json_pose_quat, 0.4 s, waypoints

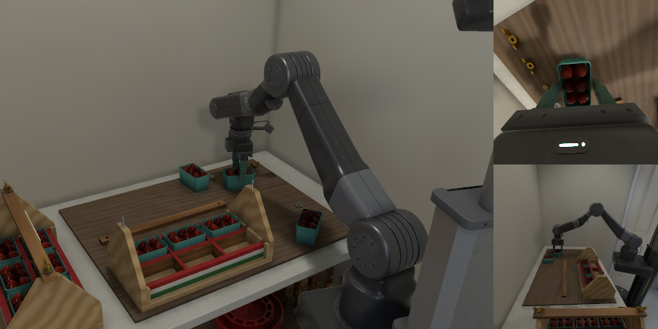R 729 102 63, 0 0 -100, -100 0 0, 66. Base. Camera -676 552 834, 85 -29 -45, -29 -95 5
{"arm": {"position": [0.729, 0.102, 0.063], "rotation": [0.001, 0.706, -0.708, 0.002], "gripper": 0.066}, "base": [0.000, 0.000, 0.000]}

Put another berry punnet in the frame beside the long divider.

{"arm": {"position": [0.729, 0.102, 0.074], "gripper": 0.050}}
